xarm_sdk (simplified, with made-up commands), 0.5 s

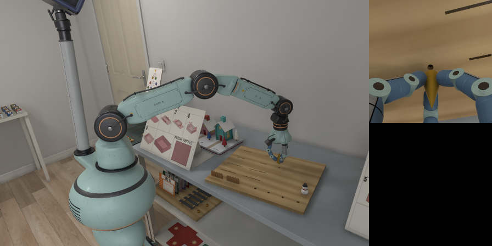R 563 -370 64, 0 -1 -100, 54 84 0, 15, tips 0 -14 147, 14 8 146, -13 8 147. Base. Camera -400 -899 701, 59 72 -38, 74 -66 -10
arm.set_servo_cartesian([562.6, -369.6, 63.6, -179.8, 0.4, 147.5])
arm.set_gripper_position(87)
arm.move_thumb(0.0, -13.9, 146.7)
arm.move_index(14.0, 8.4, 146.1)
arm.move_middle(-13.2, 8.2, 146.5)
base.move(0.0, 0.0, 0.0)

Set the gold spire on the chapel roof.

arm.set_servo_cartesian([565.7, -354.9, 78.8, -179.8, 0.4, 146.2])
arm.set_gripper_position(0)
arm.move_thumb(0.0, -5.6, 142.9)
arm.move_index(6.2, 3.4, 141.8)
arm.move_middle(-3.6, 2.2, 141.3)
base.move(0.0, 0.1, 0.0)
